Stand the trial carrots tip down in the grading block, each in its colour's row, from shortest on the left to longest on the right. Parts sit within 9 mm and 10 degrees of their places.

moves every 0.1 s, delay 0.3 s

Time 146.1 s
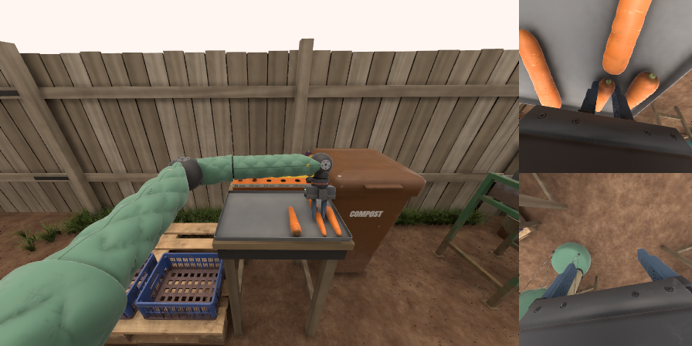C529 R665557281500600500598500479110e659494154 L557625380499593464600500498025e434570374 E512527

L491475512514498501500
L487475516517498502500
L483475521519497502500
L481476524519497502500e489469498
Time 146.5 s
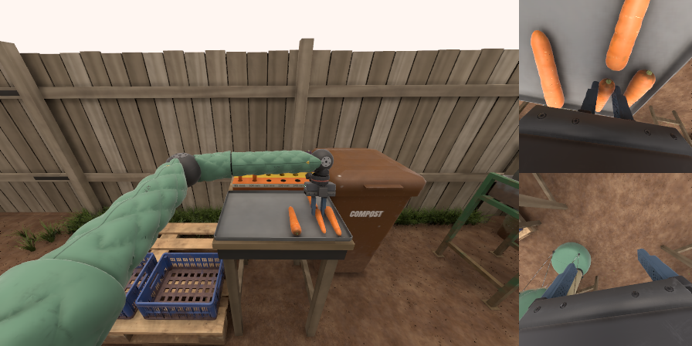C529 R665557281500600500598500479110e659494154 L556620382499596472600501500025e433567373 E512527

L478476527520497502500
L476476529519497503500
L474476531519498503500
L473477533519498502500
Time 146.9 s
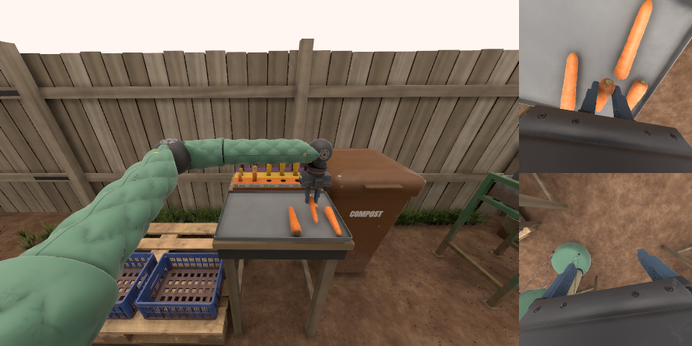C529 R665557281500600500598500479110e659494154 L550611391497600498600503505025e427554373 E512527

L471477534520497502500
L471478534519497502500
L470479534519497503500
L471479534519498502500
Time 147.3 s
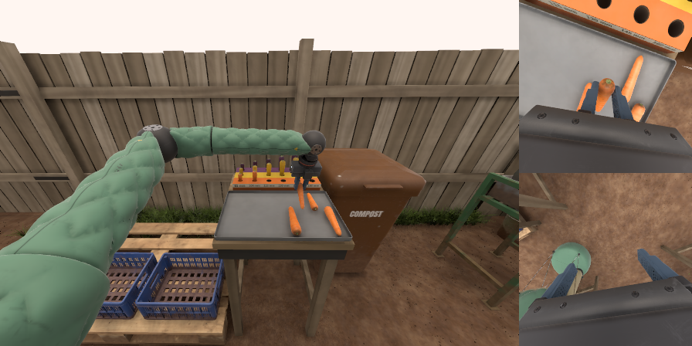C529 R665557281500600500598500479110e659494154 L540602404493597524599505509025e419543371 E512527

L472481533519498502500
L472481533520497502500
L472484531520497503500
L475485529519497502500
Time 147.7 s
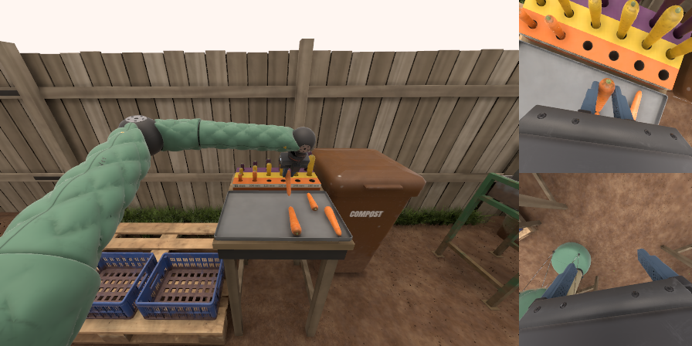C529 R665557281500600500598500479110e659494154 L528594419489587549599505514025e411536369 E512527

L477488526519497502500
L479490524520497502500
L482491520520498503500
L485493516519498502500
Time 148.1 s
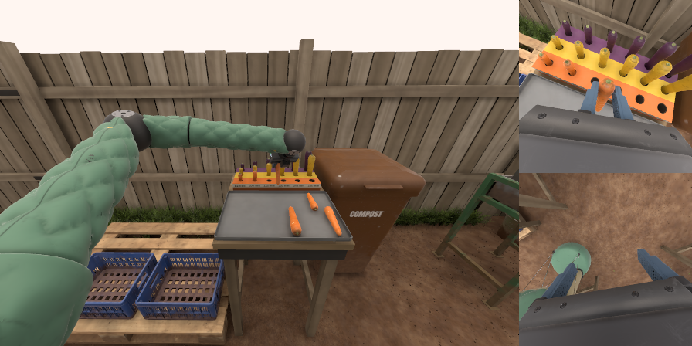C529 R665557281500600500598500479110e659494154 L517588433483568572598503520025e404532366 E512527

L489497511515498502500
L492501506512498501500
L496501502
hold
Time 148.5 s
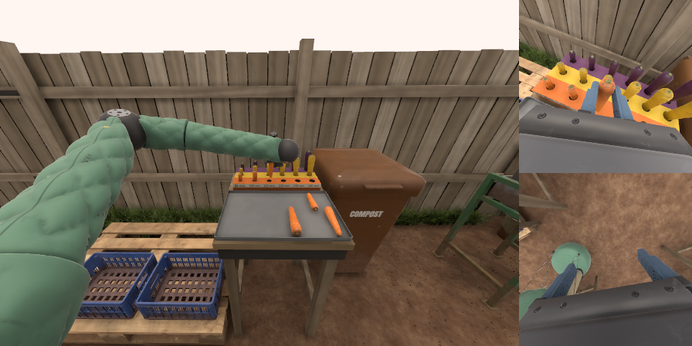C529 R665557281500600500598500479110e659494154 L511586440479548585597501523025e402532365 E512527

hold
hold
hold
hold
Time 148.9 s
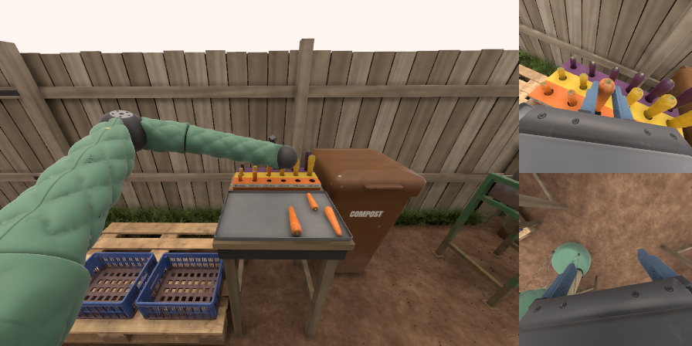C529 R665557281500600500598500479110e659494154 L510586441478542588597500525025e402533365 E512527

hold
hold
hold
hold
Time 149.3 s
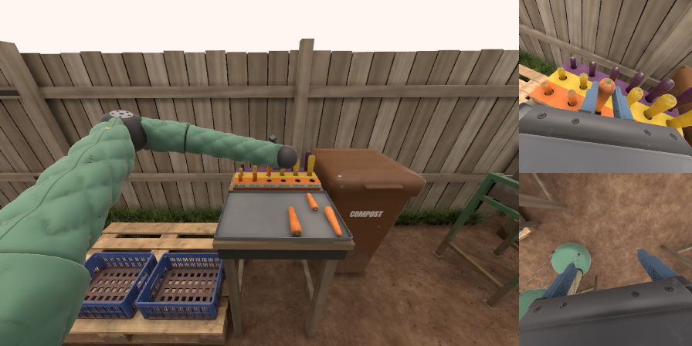C529 R665557281500600500598500479110e659494154 L510586441478542588597500525025e402533365 E512527

L499508500501500500500
L499518500
L499527500e508513505
L499527499
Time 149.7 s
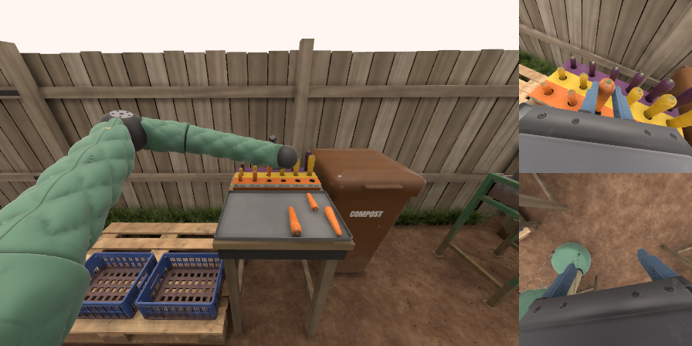C529 R665557281500600500598500479110e659494154 L510586441478542588597500525025e402533365 E512527

L499525499
L499519499
L499512499
L499507499500500500515
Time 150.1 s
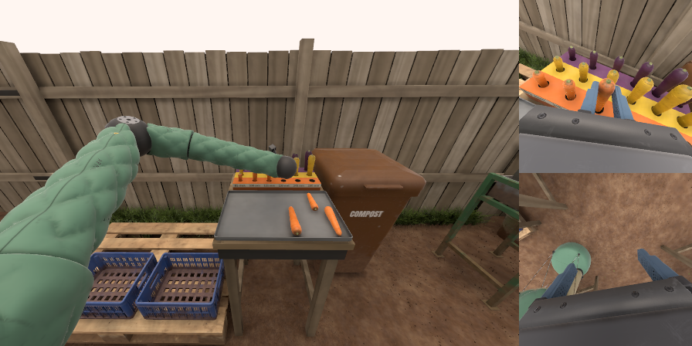C529 R665557281500600500598500479110e659494154 L510597441478541588597500525025e404536367 E512527

hold
hold
hold
hold
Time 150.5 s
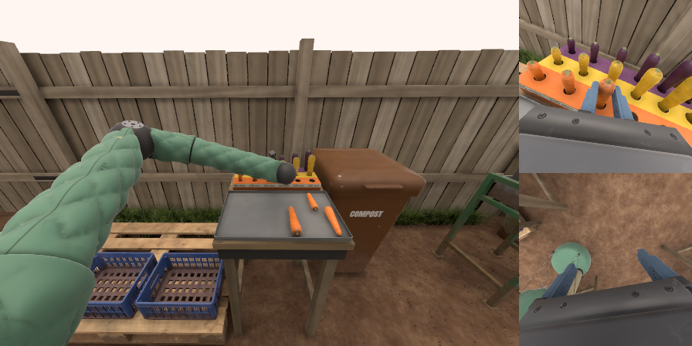C529 R665557281500600500598500479110e659494154 L510602441478541588597500525025e405540367 E512527

hold
hold
L502495488
L505492475
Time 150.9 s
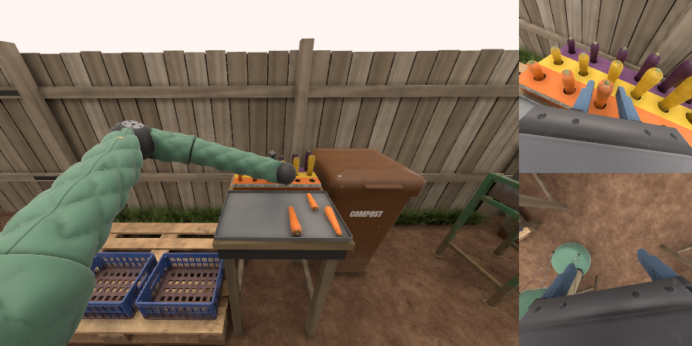C529 R665557281500600500598500479110e659494154 L510602441478541588597500525040e405540368 E512527

L510493461496502500500
L512498453492504499500
L514503448489505498500
L514506447488506498500
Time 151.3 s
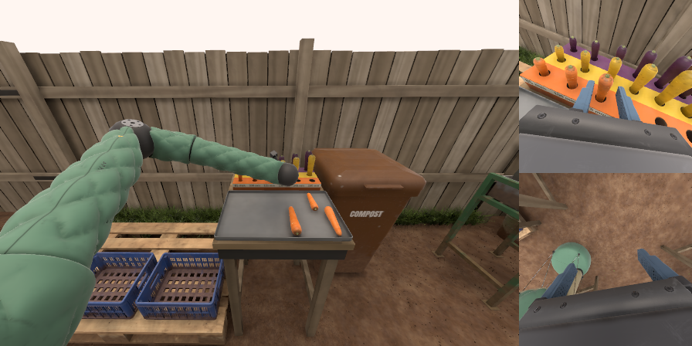C529 R665557281500600500598500479110e659494154 L512601435478541588597500524040e405539367 E512527

L515507448487506499500
L515508448487506499513
L515509447486506498500
L514509447486507498500
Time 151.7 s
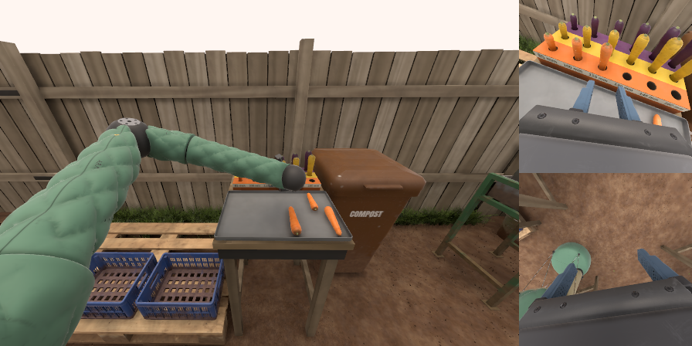C528 R665557281500600500598500479110e659494154 L518602414485555583599501517040e404538367 E512527

L514509447485507498500
L515509447485507498500
L515510448487506499500
L514510450490505499500
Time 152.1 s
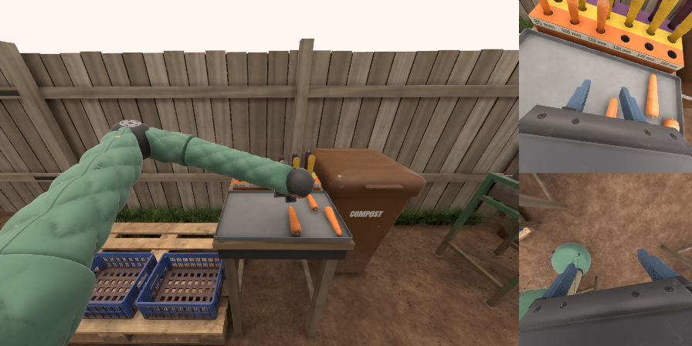C528 R665557281500600500598500479110e659494154 L524606393494569572600502507053e405539368 E512527

L511508459e519504505
L507504470
L503501484
hold
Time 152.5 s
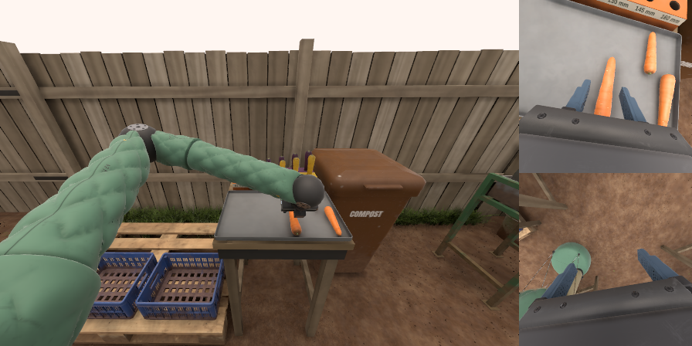C528 R665557281500600500598500479110e659494154 L530610372500580560600500499053e409542369 E512527

L499499499
hold
L499500499
L499510499
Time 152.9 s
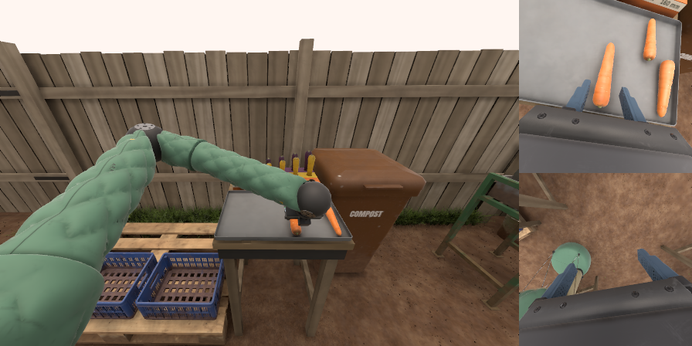C528 R665557281500600500598500479110e659494155 L532611367500580559600500499053e413542370 E512527

L499520499499500499500
L499525499
L499523500
L499517499
L499511499
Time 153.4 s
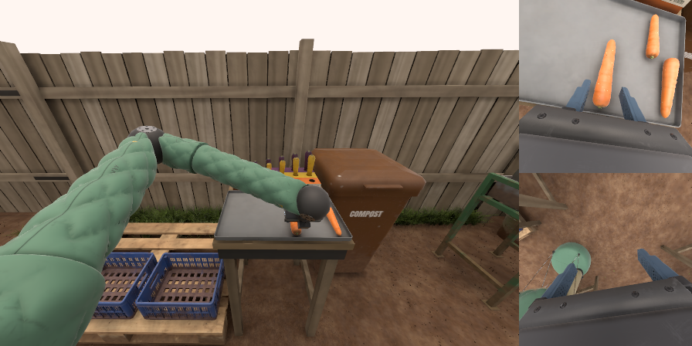C528 R665557281500600500598500479110e659494155 L532616367501581559600500499053e414545371 E512527

L499504499
hold
hold
L499499500500500500495
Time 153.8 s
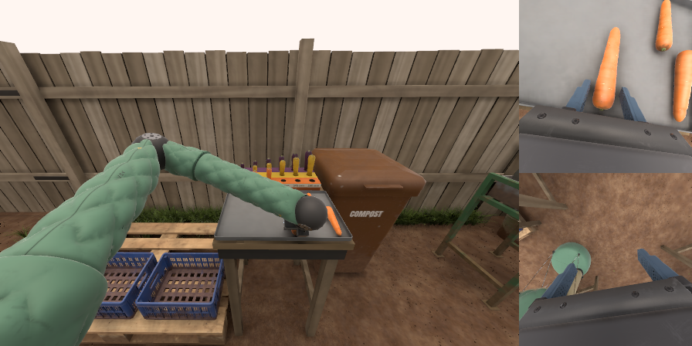C528 R665557281500600500598500479110e659494154 L532623367501581559600499499053e414550371 E512527

hold
hold
L498498499500500500495
hold
L499499499500500500495
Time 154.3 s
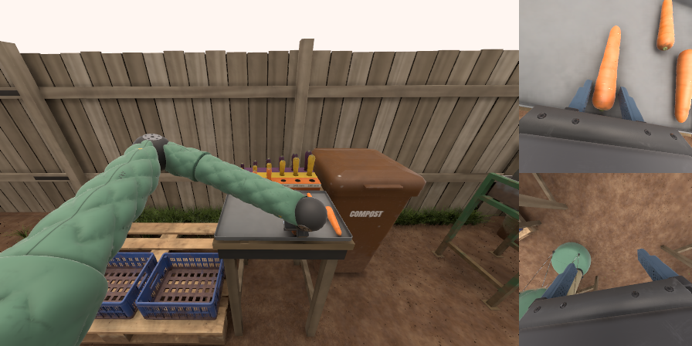C528 R665557281500600500598500479110e659494154 L532624367501581559600499499048e414550371 E512527

hold
L499499499500500500495
hold
L499498499500500500495
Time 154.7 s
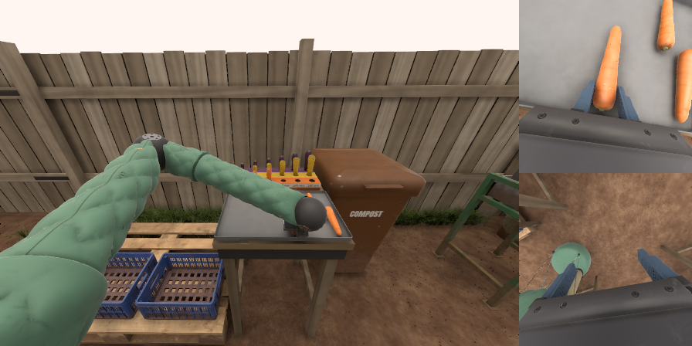C528 R665557281500600500598500479110e659494154 L532624367501581558600500499038e414550371 E512527

hold
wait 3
L500491502498497497500
L501483504496493494500
L503479507493490490500
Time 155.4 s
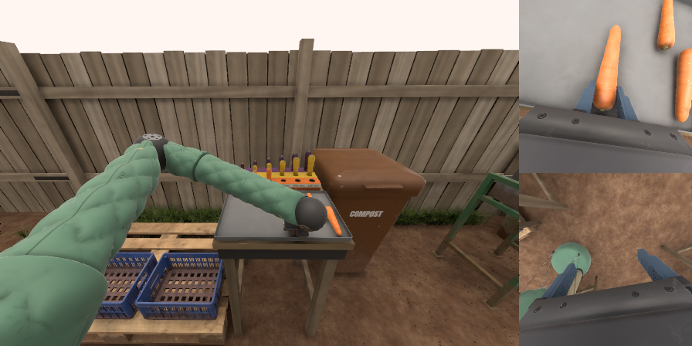C528 R665557281500600500598500479110e659494154 L532624367501581558600500499034e414550371 E512527

L505479509492488488500
L506480513491487487500
L507480516490486487500
L509480518490487487500
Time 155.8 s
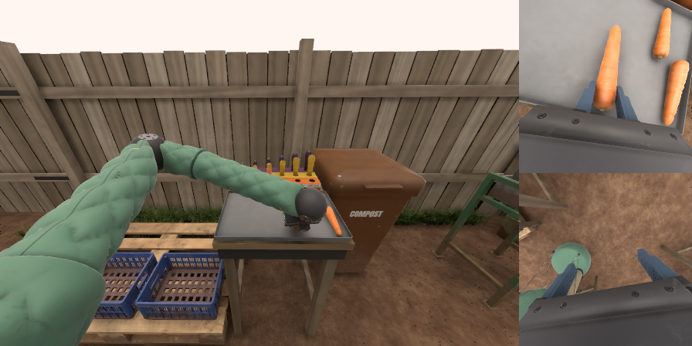C528 R665557281500600500598500479110e659494154 L533619368502584554599493508034e411550371 E512527

L510479521491487487500
L511479523491487488500
L511479524491487488500
L512479526491487487500
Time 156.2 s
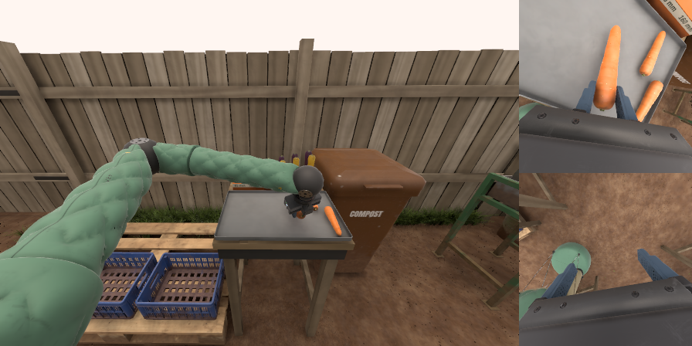C528 R665557281500600500598500479110e659494154 L536612375509590542593478528034e407553370 E512527

L513479528491487487500
L514479530491487487500e505507502
Re505501506 L514479530491487487500e507506502
L514479531491487487500
